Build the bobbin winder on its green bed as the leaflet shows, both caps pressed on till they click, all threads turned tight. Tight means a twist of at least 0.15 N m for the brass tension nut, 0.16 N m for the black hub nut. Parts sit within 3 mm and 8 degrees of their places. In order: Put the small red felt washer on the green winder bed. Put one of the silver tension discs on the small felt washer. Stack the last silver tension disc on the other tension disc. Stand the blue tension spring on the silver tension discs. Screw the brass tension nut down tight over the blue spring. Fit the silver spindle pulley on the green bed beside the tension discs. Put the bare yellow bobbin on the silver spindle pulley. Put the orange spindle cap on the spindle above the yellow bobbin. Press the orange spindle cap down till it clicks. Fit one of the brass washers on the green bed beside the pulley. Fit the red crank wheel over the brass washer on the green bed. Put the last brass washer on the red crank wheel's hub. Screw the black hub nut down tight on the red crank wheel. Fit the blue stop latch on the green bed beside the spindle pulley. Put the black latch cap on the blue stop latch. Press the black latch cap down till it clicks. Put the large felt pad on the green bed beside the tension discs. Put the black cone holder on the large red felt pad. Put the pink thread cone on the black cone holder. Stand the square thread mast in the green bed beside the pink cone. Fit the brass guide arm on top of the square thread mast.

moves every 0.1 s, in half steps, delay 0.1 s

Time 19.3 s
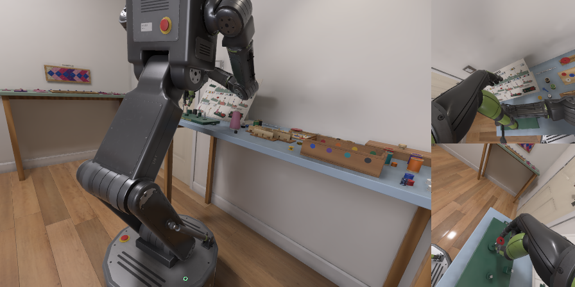C516 R459525542489599489429500570007t515531624i516562625m507544567r490541560l479541555e532496477 L510434512499600500450500413096t515512623i521394624m504394625r487393622l472396602e429382524

hold
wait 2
R500498497
R501502494
R500504493498500501500
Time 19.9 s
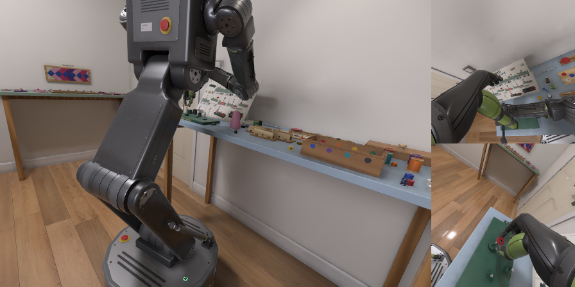C516 R459526542489599489429500570007t515531624i516562625m507544567r490541560l479541555e532496477 L510434512499600500450500413096t515512623i521394624m504394625r487393622l472396602e429382524

R499506496
R500504497
R500502497
R499502498
